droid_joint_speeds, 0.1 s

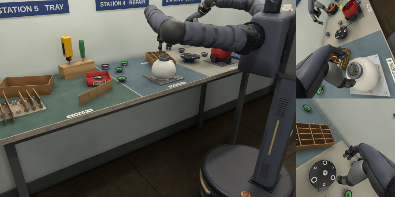R joints 107 42 -92 110 73 -76 62, 551 -119 191, 0 0 -100, 99 16 0, 57, tips 15 10 125, 24 83 126, 6 83 125, -10 40 66, -21 39 60. L joints 111 64 -102 102 127 -69 -49, 480 236 166, 0 0 -100, -13 99 0, 67, tips 15 -5 124, 24 -88 125, 6 -88 125, -10 -41 66, -22 -39 59. Torso joints 580. Base. Camera -340 1268 522, 60 -66 -45, -74 -67 1

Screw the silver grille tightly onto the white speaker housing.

[0.00, 0.00, 0.00, 0.00, 0.00, 0.00, 0.00, 0.40, 0.000, 0.000, 0.000, 0.000, 0.000, 0.000, 0.000, 0.000, 0.000, 0.000, 0.000, 0.000, 0.000, 0.000, 0.000, 0.09, -0.04, 0.11, -0.08, 0.06, -0.17, 0.08, 0.30, 0.000, 0.000, 0.000, 0.000, 0.000, 0.000, 0.000, 0.000, 0.000, 0.000, 0.000, 0.000, 0.000, 0.000, 0.000, 0.000, 0.000, 0.000, 0.00]
